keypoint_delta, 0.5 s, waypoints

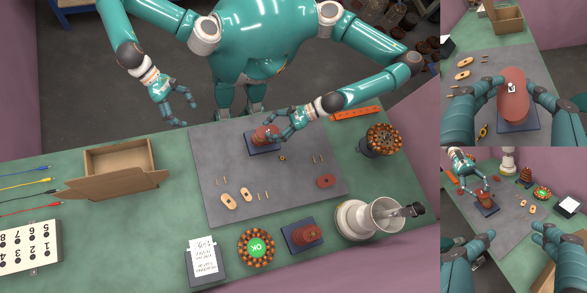R -41 801 396, 65 65 -40, -44 -11 -89, 59, tips 0 -39 145, 12 37 147, -12 38 146. L 253 930 407, -78 59 -19, -12 14 98, 40, tips 0 30 145, 12 -22 145, -12 -34 147. Base. Camera 1062, 8 94 34, 100 -8 0

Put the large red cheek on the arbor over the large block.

R500500500t500500500i500500500m500500500 L500519499503497485499502516t500493498i500501500m500512498 B500500500
